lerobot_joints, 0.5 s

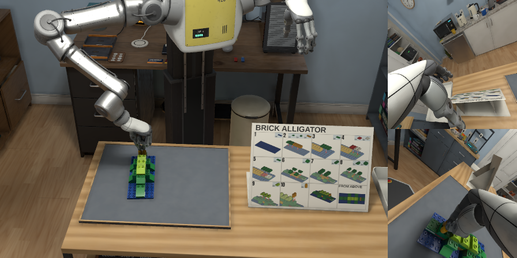R joints 9 93 -52 131 91 -24 -45, 357 -372 92, 1 0 -100, 32 95 1, 0, tips 17 42 134, 19 55 135, 7 47 73, -11 45 65. L joints 98 59 -61 125 79 -95 87, 576 97 553, 0 0 -100, -100 0 0, 104, tips 9 10 133, 25 -112 135, 6 -113 135, -11 -113 131. Torso joints 832. Base. Camera 1781 -710 1222, -76 29 -58, 36 93 1
{"right_j1.pos": 9.4, "right_j2.pos": 92.6, "right_j3.pos": -52.3, "right_j4.pos": 130.8, "right_j5.pos": 90.7, "right_j6.pos": -23.8, "right_j7.pos": -44.6, "right_grip.pos": 0, "right_thumb_x.pos": 17.2, "right_thumb_y.pos": 42.4, "right_thumb_z.pos": 134.0, "right_index_x.pos": 18.6, "right_index_y.pos": 54.7, "right_index_z.pos": 135.4, "right_middle_x.pos": 6.6, "right_middle_y.pos": 47.0, "right_middle_z.pos": 73.3, "right_ring_x.pos": -11.0, "right_ring_y.pos": 44.5, "right_ring_z.pos": 64.9, "left_j1.pos": 98.4, "left_j2.pos": 58.9, "left_j3.pos": -61.3, "left_j4.pos": 125.4, "left_j5.pos": 79.2, "left_j6.pos": -95.4, "left_j7.pos": 87.1, "left_grip.pos": 100, "left_thumb_x.pos": 8.8, "left_thumb_y.pos": 9.9, "left_thumb_z.pos": 133.1, "left_index_x.pos": 24.9, "left_index_y.pos": -112.5, "left_index_z.pos": 134.8, "left_middle_x.pos": 6.5, "left_middle_y.pos": -112.6, "left_middle_z.pos": 135.3, "left_ring_x.pos": -11.4, "left_ring_y.pos": -113.1, "left_ring_z.pos": 131.3, "t1.pos": 832.4, "forward.pos": 0.0, "left.pos": 0.0, "turn_left.pos": 0.0}

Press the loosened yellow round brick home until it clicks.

{"right_j1.pos": 11.5, "right_j2.pos": 92.1, "right_j3.pos": -55.1, "right_j4.pos": 129.8, "right_j5.pos": 91.3, "right_j6.pos": -23.3, "right_j7.pos": -45.5, "right_grip.pos": 0, "right_thumb_x.pos": 22.7, "right_thumb_y.pos": 67.8, "right_thumb_z.pos": 121.8, "right_index_x.pos": 23.8, "right_index_y.pos": 29.0, "right_index_z.pos": 122.2, "right_middle_x.pos": 6.6, "right_middle_y.pos": 47.1, "right_middle_z.pos": 70.2, "right_ring_x.pos": -11.0, "right_ring_y.pos": 46.0, "right_ring_z.pos": 61.9, "left_j1.pos": 98.6, "left_j2.pos": 58.5, "left_j3.pos": -61.3, "left_j4.pos": 124.5, "left_j5.pos": 79.4, "left_j6.pos": -95.4, "left_j7.pos": 86.6, "left_grip.pos": 100, "left_thumb_x.pos": 8.8, "left_thumb_y.pos": 9.9, "left_thumb_z.pos": 133.1, "left_index_x.pos": 24.9, "left_index_y.pos": -112.5, "left_index_z.pos": 134.8, "left_middle_x.pos": 6.5, "left_middle_y.pos": -112.6, "left_middle_z.pos": 135.3, "left_ring_x.pos": -11.4, "left_ring_y.pos": -113.1, "left_ring_z.pos": 131.3, "t1.pos": 828.3, "forward.pos": 0.0, "left.pos": 0.1, "turn_left.pos": 0.0}
